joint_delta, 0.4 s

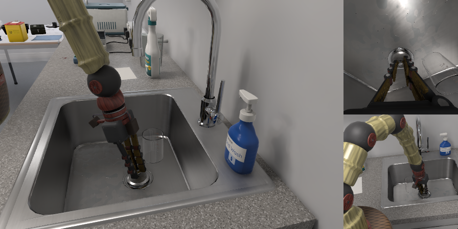R joints 31 57 32 68 1 8 -1, 617 -353 36, 22 -13 -97, 51 86 0, 19. Torso joints 400. Camera 576 -904 524, 23 85 -48, 97 -25 2

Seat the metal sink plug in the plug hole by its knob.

R500522498484504500496489
